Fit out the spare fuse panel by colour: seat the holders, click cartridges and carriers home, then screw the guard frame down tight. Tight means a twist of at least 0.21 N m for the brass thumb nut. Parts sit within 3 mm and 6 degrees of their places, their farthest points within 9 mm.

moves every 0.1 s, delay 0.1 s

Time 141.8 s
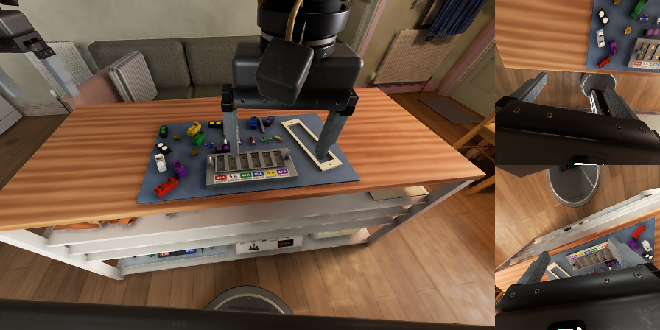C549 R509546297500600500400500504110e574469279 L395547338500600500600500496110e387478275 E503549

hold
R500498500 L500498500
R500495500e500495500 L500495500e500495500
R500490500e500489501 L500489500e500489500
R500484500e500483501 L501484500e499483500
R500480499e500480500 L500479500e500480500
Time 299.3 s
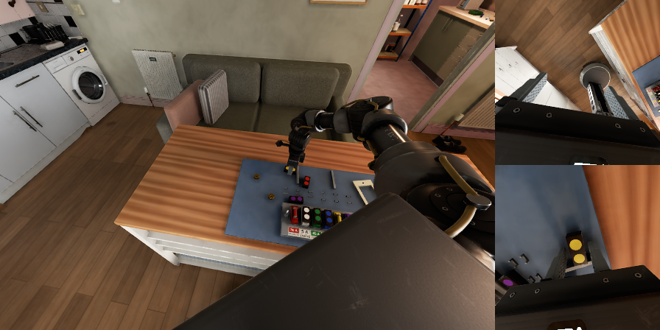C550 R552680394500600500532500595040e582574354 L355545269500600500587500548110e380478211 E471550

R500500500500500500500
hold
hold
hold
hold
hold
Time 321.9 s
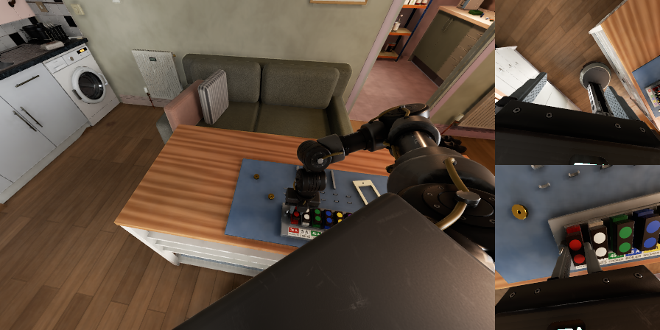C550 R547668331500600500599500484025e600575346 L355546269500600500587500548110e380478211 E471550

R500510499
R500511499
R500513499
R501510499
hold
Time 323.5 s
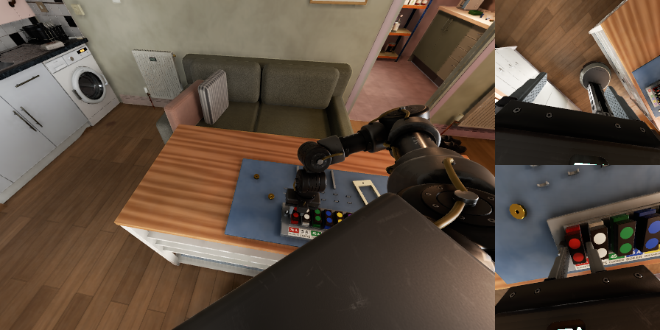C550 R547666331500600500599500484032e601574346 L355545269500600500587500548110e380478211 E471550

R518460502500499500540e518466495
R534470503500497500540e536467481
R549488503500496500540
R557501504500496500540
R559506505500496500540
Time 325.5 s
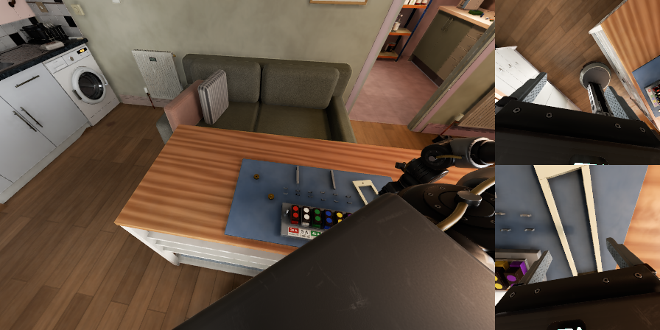C550 R640668341500600500600500510104e642550301 L355546269500600500587500548110e380478211 E471550

R501501500
hold
hold
hold
R499507499
R499514499
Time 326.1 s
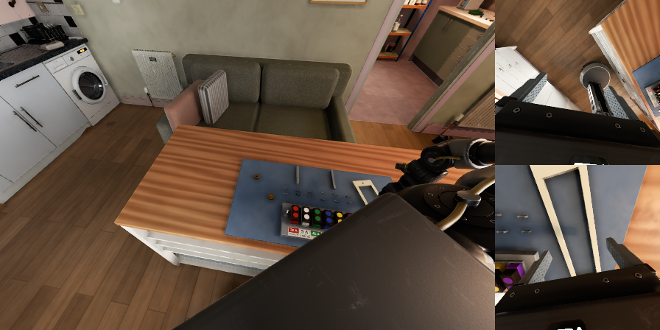C550 R640669341500600500600500509104e642550302 L355546269500600500587500548110e380478211 E471550

R500521499
R500523500
R500523500
R500519500
R500512499
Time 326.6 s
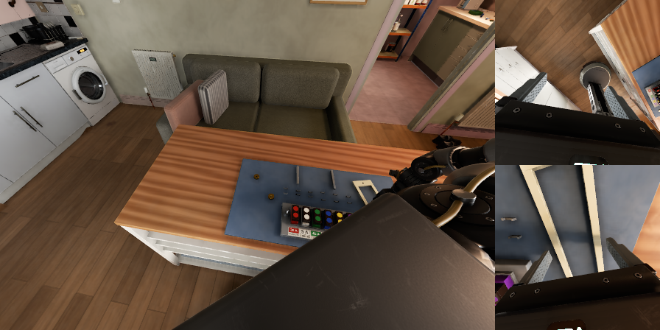C550 R640679340500600500600500509104e639554309 L355546269500600500587500548110e380478211 E471550

R500507499
hold
R500501500
hold
R500500500500500500460
R500500500500500500460
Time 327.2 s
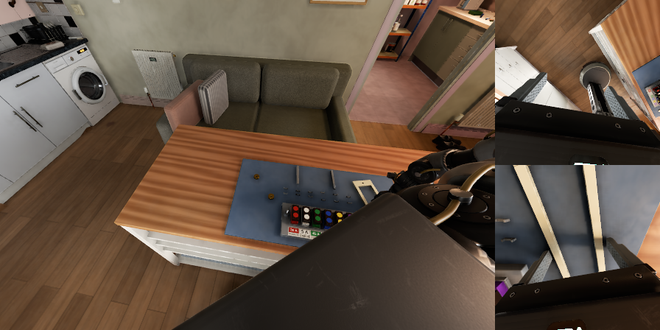C550 R640682340500600500600500509104e637556312 L355546269500600500587500548110e380478211 E471550

R500500500500500500460
R500500500500500500460
R500500500500500500490
R500500500500500500490
R500500500500500500490
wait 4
R500490500
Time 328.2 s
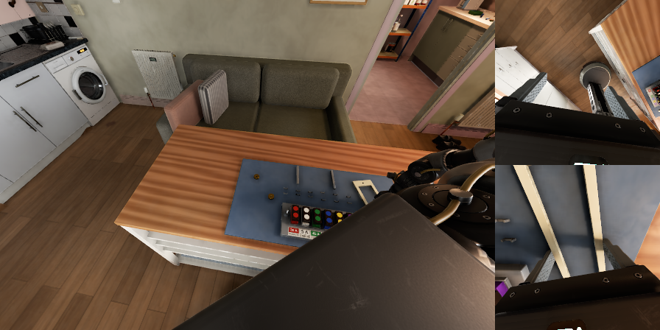C550 R640682340500600500600500509089e637556312 L355546269500600500587500548110e380478211 E471550

R499480499
R494471498500498500500
R488467497500495500500
R481470496500490500500
R475477496500485500500
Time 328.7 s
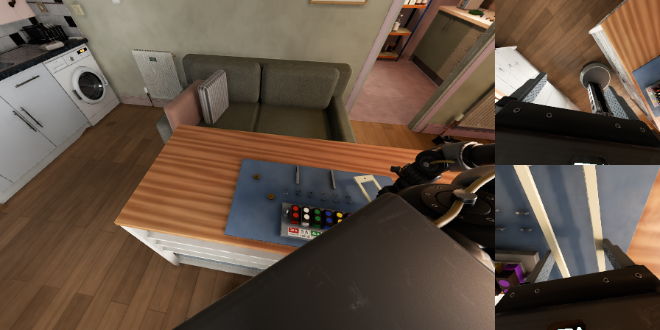C550 R636669339500600500599500517089e642549302 L355546269500600500587500548110e380478211 E471550

R471486495499482500500
R469491494499481500500
R467495494500481501500
R467495494500481501500
R467495493500482500500
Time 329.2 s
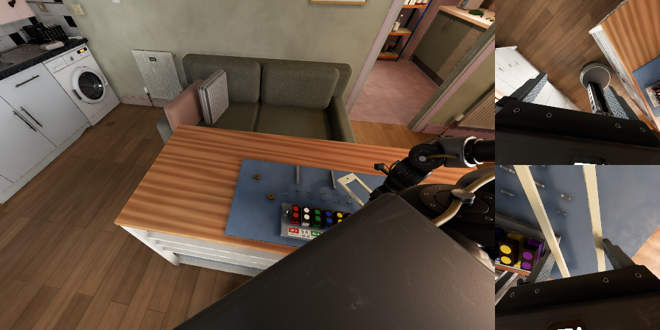C550 R620664336500600500588500548089e642548301 L355546269500600500587500548110e380478211 E471550

R467494493500482500500
R467495494500481500500
R467495494499481500500
R467495494499481500500
R468495494500482501500
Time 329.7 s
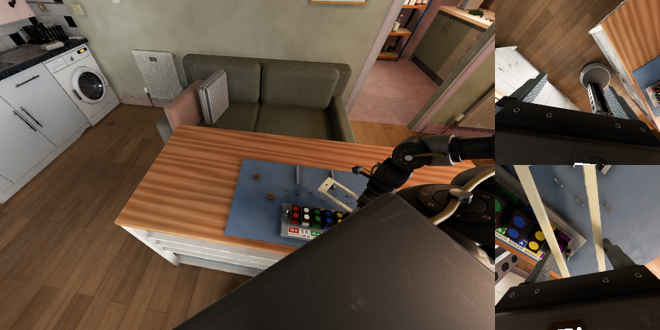C550 R605661333500600500569500572089e640549305 L355546269500600500587500548110e380478211 E471550

R467495494500482501500
R467495493500481500500
R467495493500481500500
R467495494500482500500
R467495494500482500500
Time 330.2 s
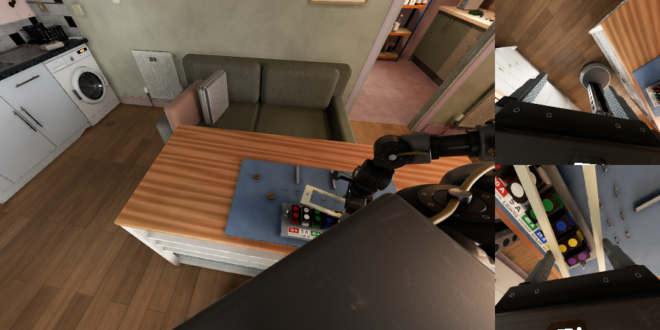C550 R588659330500600500542500591089e637553313 L355546269500600500587500548110e380478211 E471550

R467497494500482500500
R470503494500485500500
R475509495500489500500
R485512497
R493510499
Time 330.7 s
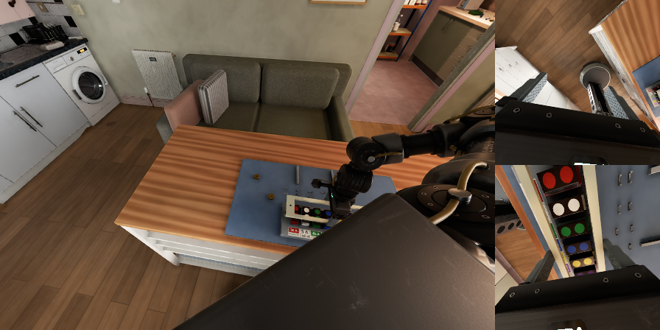C550 R574661327500600500517500599089e628561325 L355546269500600500587500548110e380478211 E471550

R498506500
R500502499
R501500499500499500500
hold
R500499500
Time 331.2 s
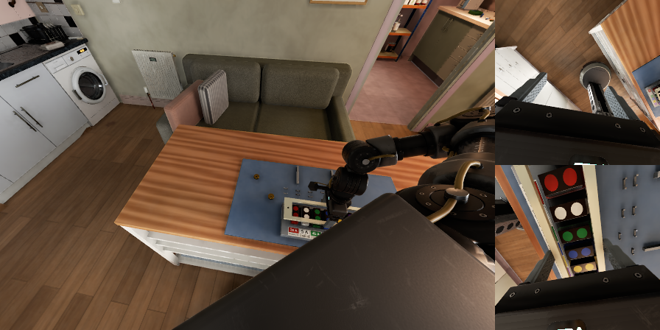C550 R573663327500600500516500599089e626563327 L355546269500600500587500548110e380478211 E471550

hold
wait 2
R501502500
R501504500
R500505500
R500505500
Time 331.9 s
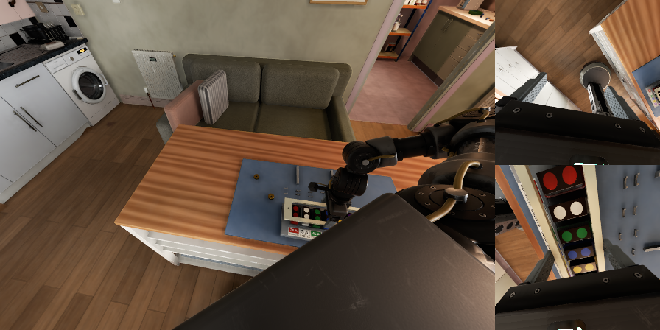C550 R573664327500600500516500599089e626563327 L355546269500600500587500548110e380478211 E471550

R500505500
R500504500
R500504500
R500503500
R500502500
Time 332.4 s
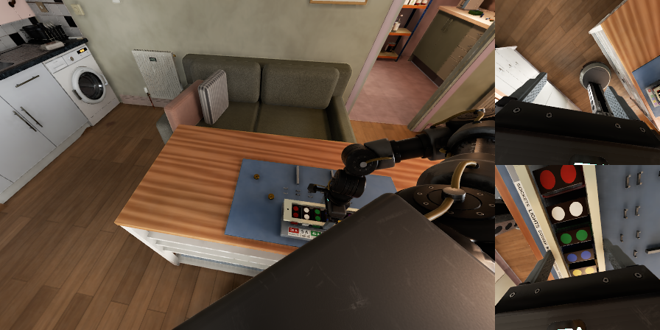C550 R573666327500600500516500599089e626564327 L355546269500600500587500548110e380478211 E471550

hold
hold
hold
R500502500
R500506500
R500508500
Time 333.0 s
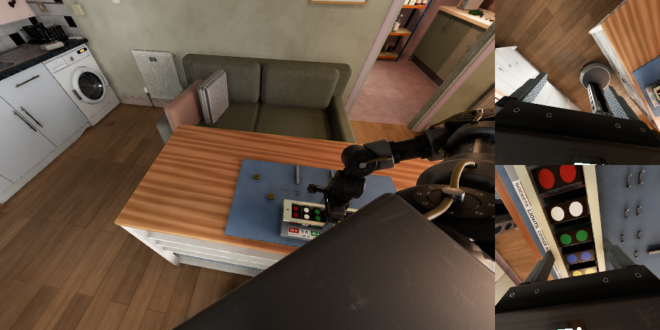C550 R573668327500600500516500599089e625565328 L355546269500600500587500548110e380478211 E471550

R499508500
R500507500
R500506500
R500504500
R500504500
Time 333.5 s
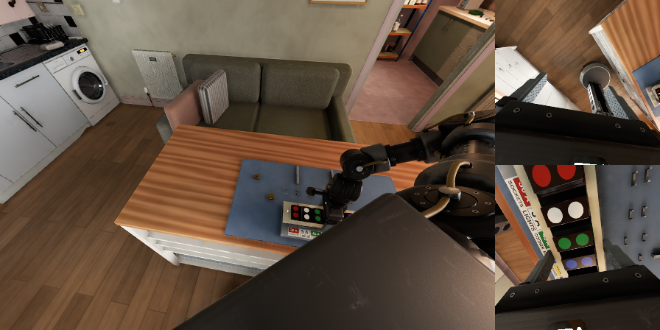C550 R573671327500600500516500599089e625567328 L355546269500600500587500548110e380478211 E471550

hold
R500502500500500500500
hold
hold
R500500500
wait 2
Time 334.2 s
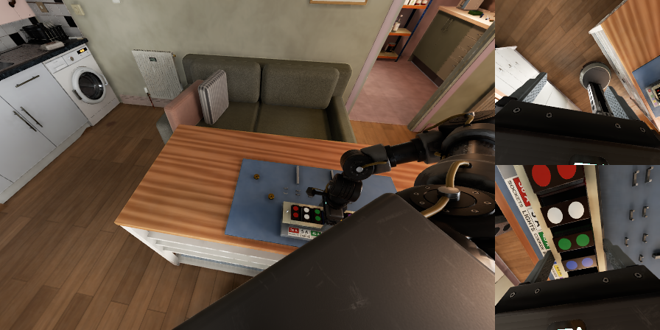C550 R573672327500600500516500599089e625567328 L355546269500600500587500548110e380478211 E471550

hold
R500500500500500500511
hold
hold
hold
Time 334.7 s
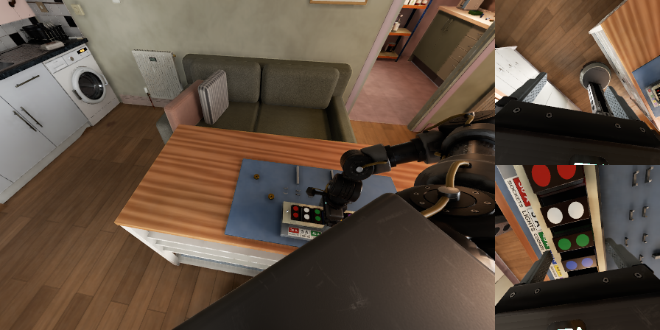C550 R573672327500600500516500599100e625567328 L355546269500600500587500548110e380478211 E471550

hold
R500493500
R499483501
R490475509
R479473518500501500460
R468481529500502500460
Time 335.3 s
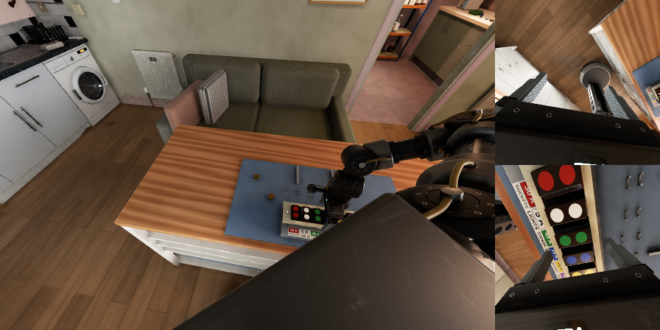C550 R570665330499600500516500599100e623565330 L355546269500600500587500548110e380478211 E471550

R461494535500502499460
R458503539500502499460
R457505539500502500465
R458504538500502500500e458508528
R458504537500502500500
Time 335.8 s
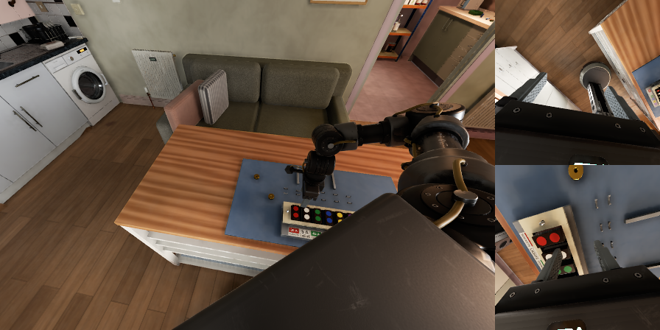C550 R550663347500600500520500598048e604571345 L355546269500600500587500548110e380478211 E471550

R459504537e456503524
R458504537500502500500e456499522
R457504539501502500500e453499520
R458504539501502500500e454502516
R460505537501502500500e453504513
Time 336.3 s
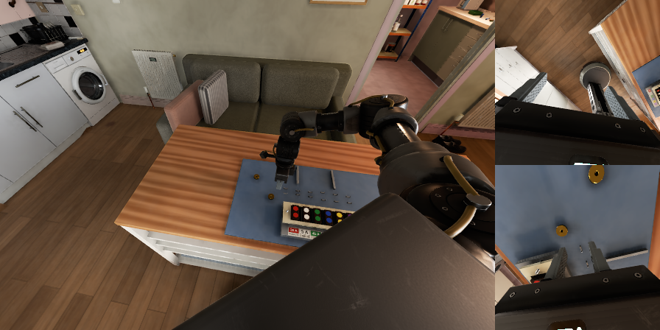C550 R529665367500600500523500597041e580572356 L355546269500600500587500548110e380478211 E471550

R460504536500502500500
R466505530
R472507525501501500500
R482509517
R491509509
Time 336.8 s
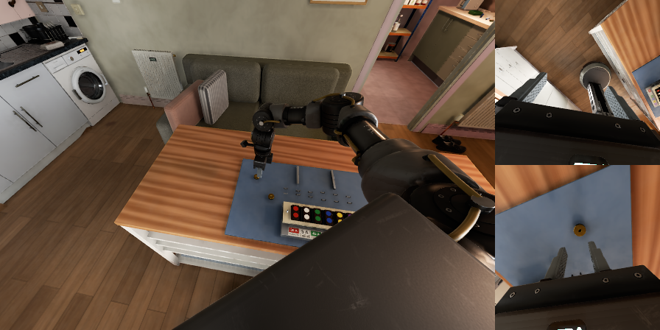C550 R512668382500600499526501597041e562574359 L355546269500600500587500548110e380478211 E471550

R498506503
hold
hold
hold
hold
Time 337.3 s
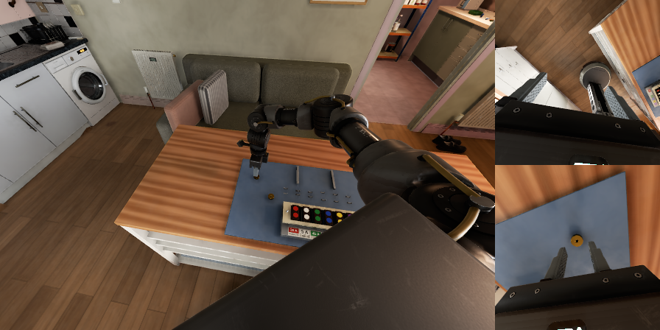C550 R509670384500600500526500597041e558575359 L355546269500600500587500548110e380478211 E471550

R500508499500499500500
R500516499500497500500
R501521499500497500500
R500520500500498501500
R500516500
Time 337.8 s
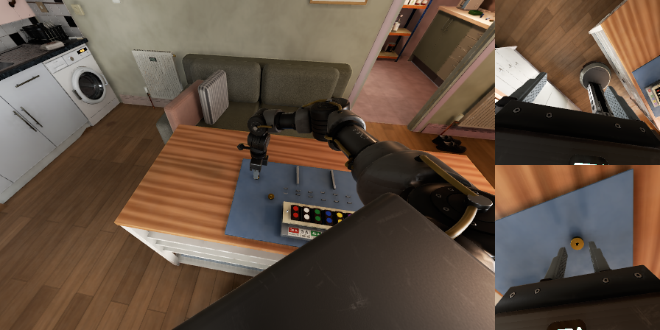C550 R510676384500600500523500597041e556579358 L355546269500600500587500548110e380478211 E471550

R500510500500499500500
R500504500
hold
hold
R500500500500500500460
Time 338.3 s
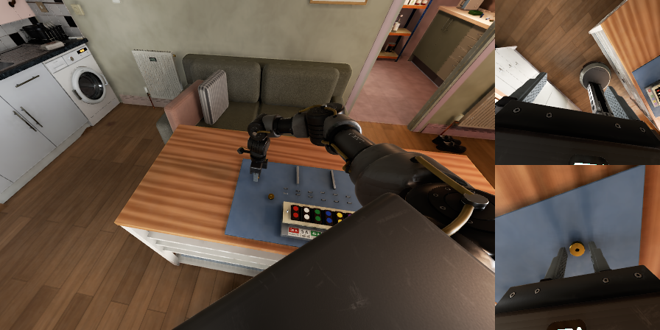C550 R510680384500600500522500598041e555581357 L355546269500600500587500548110e380478211 E471550

hold
hold
hold
hold
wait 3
R500489500
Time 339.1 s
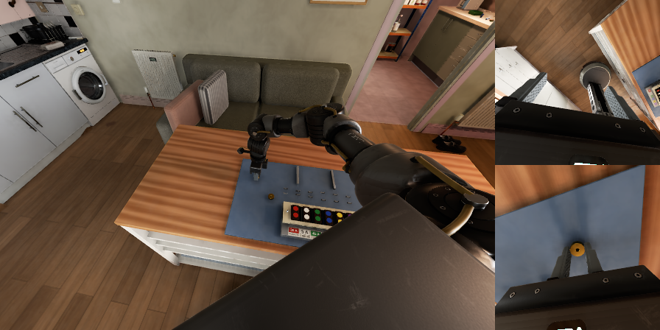C550 R510680384500600500522500598026e555581357 L355546269500600500587500548110e380478211 E471550

R501478498
R506466491500497500500
R511461481500493500500
R518467468500487500500
R524478458500483500500
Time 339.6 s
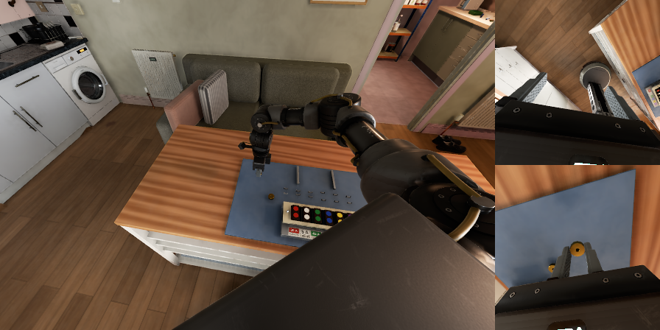C550 R512666379500600501515499599026e562574359 L355546269500600500587500548110e380478211 E471550

R527487452499481500500e535483497
R528491450499481500500e530484496
R528493449499481500500
R528493449499481500500
R528493450499480500500
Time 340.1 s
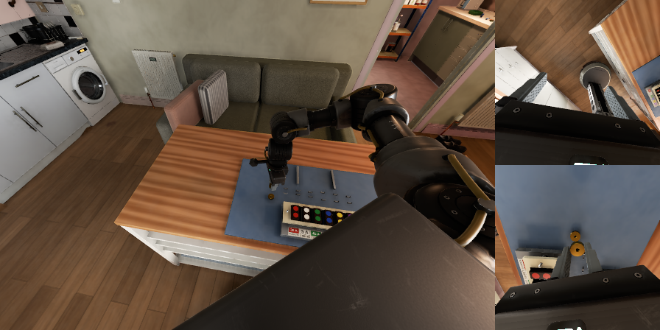C550 R528660352499600501479499598026e583567356 L355546269500600500587500548110e380478211 E471550

R526493453499481500500e519495493
R522496459499484499500e511493497
R517500468499488499500e507494499
R511504479500493500500e505500498
R506506489e504506497
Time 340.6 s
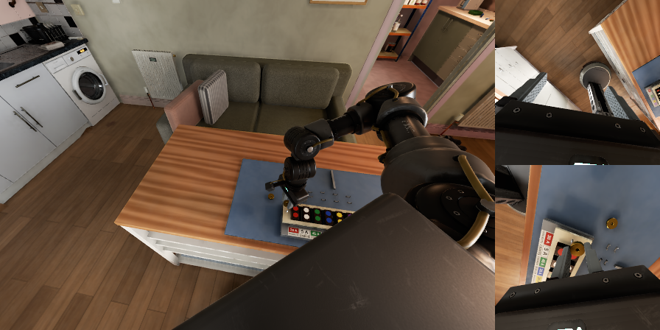C550 R538658334500600500456500590026e589565354 L355546269500600500587500548110e380478211 E471550

Re501505498
R501502499
R500500500
hold
hold
R500504500
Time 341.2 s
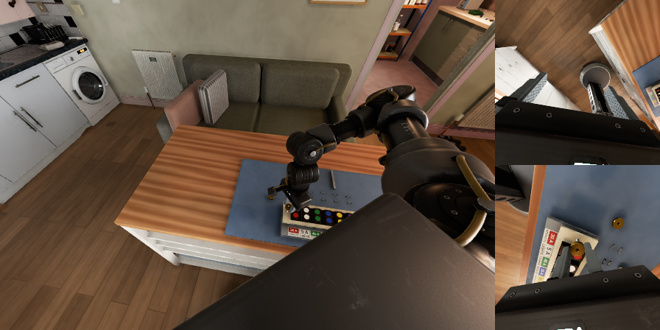C550 R539660333500600500455500589026e590566353 L355546269500600500587500548110e380478211 E471550

R500508501
R500509501
R500507501
R500505500
R500504499
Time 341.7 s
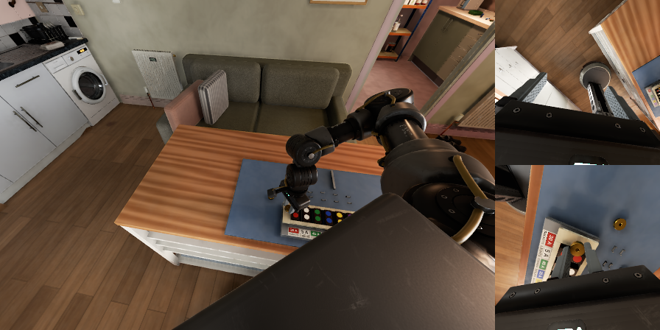C550 R538663333500600500455500589026e590568353 L355546269500600500587500548110e380478211 E471550

R500504499
R500504500
hold
hold
hold
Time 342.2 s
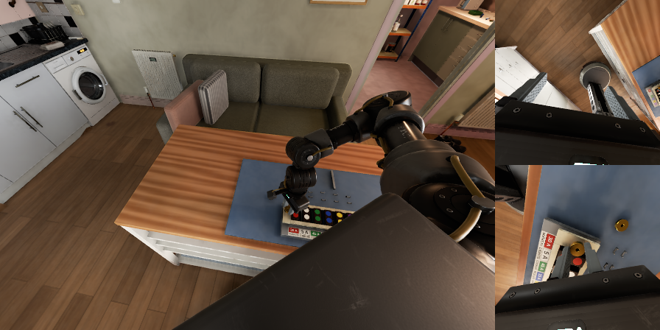C550 R538665333500600500455500589026e590570353 L355546269500600500587500548110e380478211 E471550

R500502500
R500504500
R500504500
R500504500
hold
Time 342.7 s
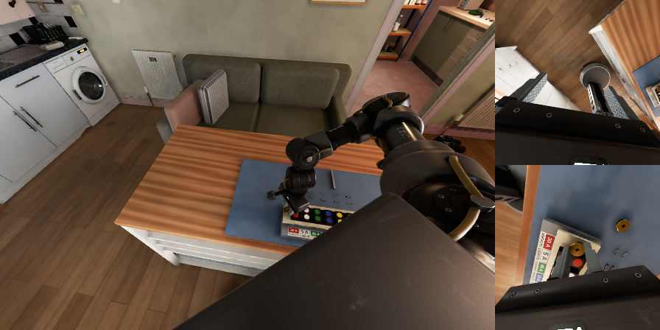C550 R539667333500600500455500589026e590571352 L355546269500600500587500548110e380478211 E471550

hold
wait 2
R500501500
R500500500500504500500
R500500500500522500500
R500500500500542500500
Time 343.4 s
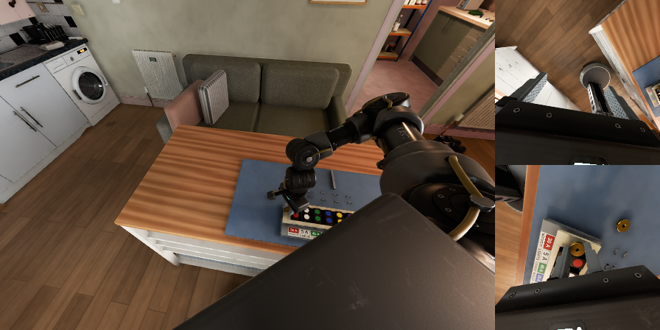C550 R539667333500600500457500590026e590571352 L355546269500600500587500548110e380478211 E471550

R500500500500553500500e500499501
R500500500500556500500
R500500500499556500500
R500500500499556500500
R500500500500556500500
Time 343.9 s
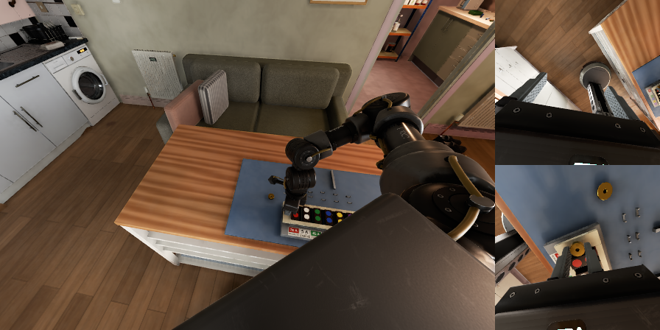C550 R539666333500600500550500586026e590571352 L355546269500600500587500548110e380478211 E471550

R500500500500556500500e500500500
R500500500500557500500
R500500500500557500500
R500500500500557500500
R500500500500556500500e499499501
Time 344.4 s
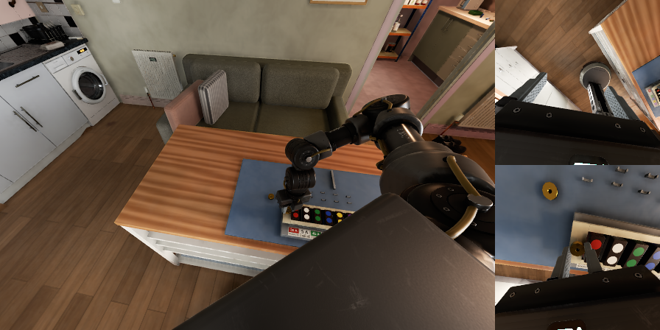C550 R539667333500600500599500515026e590572352 L355546269500600500587500548110e380478211 E471550

R500500500500556500500
R500500500500557500500
R500500500500557500500
R500500500500557500500
R500500500500556500500e501500500
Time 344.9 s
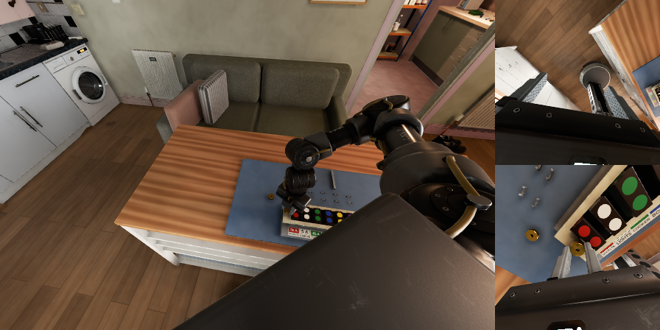C550 R539666333500600500558500419026e591573352 L355546269500600500587500548110e380478211 E471550

R500500500500556500500
R500500500500556500500
R500500500500556500500
R500500500500557500500e501500500
R500500500500556500500
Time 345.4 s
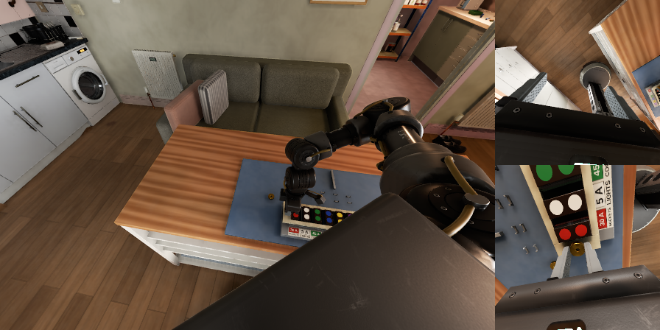C550 R539667333500600500463500407026e591573351 L355546269500600500587500548110e380478211 E471550

R500500500500556500500
R500500500500553500500e500500500
R500500500500534500500
hold
R500500500500502500500
